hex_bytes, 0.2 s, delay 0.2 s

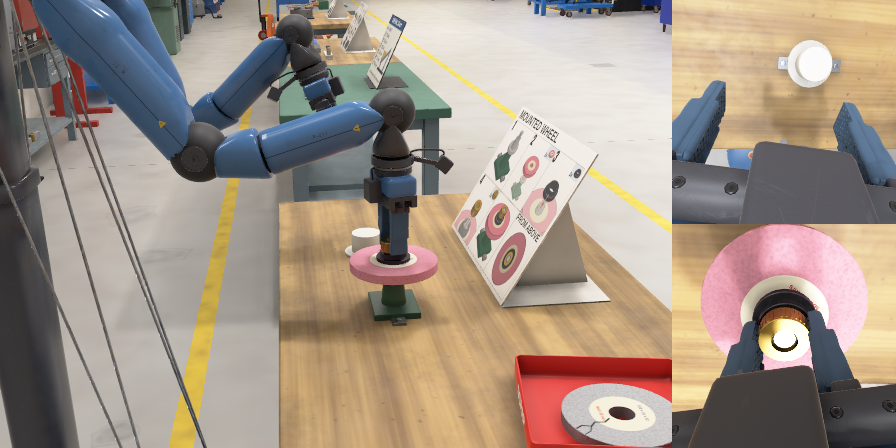R 80 476 1275, 0 100 0, -30 0 95, 40. L -5 367 1616, 37 93 -7, -6 -6 -100, 94. Base. Camera 597, -1 33 95, 100 3 0

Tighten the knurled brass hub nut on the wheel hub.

8017F87F77FE7FE8116A2800800800800800800000800800800
